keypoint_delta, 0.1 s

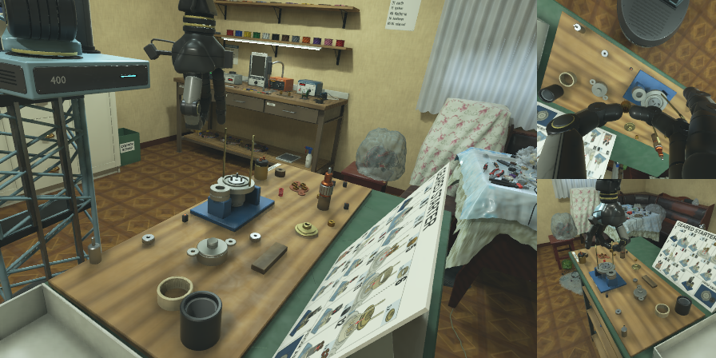R -129 172 669, 1 100 0, 4 0 100, 9, tips 0 -18 158, 30 100 174, 0 14 160, -30 100 174. Base. Camera 426, 4 38 92, 100 -10 0

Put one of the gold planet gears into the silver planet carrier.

R530469530494499512507499492t500502499i500500500m500496498r500500500 B500500500
